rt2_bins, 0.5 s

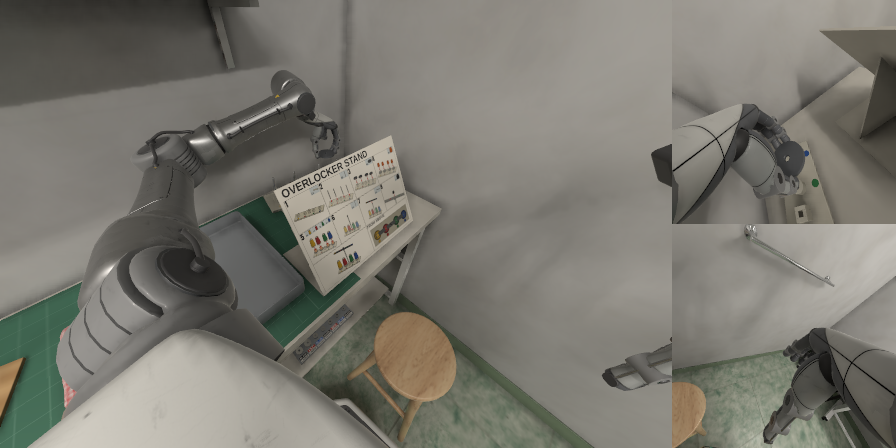R 349 -161 323, 0 0 -100, 54 -84 0, 104, tips 9 -10 133, 25 112 135, 7 113 135, -11 113 131. L 670 538 187, -1 -1 -100, -98 18 1, 50, tips 13 -17 134, 26 -83 136, 7 -82 135, -11 -47 60. Base. Camera 119 53 554, 56 45 -70, 62 -78 0

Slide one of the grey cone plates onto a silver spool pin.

0 128 128 128 128 128 128 0 128 128 128 128 128 128 128 128 128 128 128 128 191 147 95 128 127 180 168 127 128 128 128 128 128 128 128 128 128 128 128 128 128 128
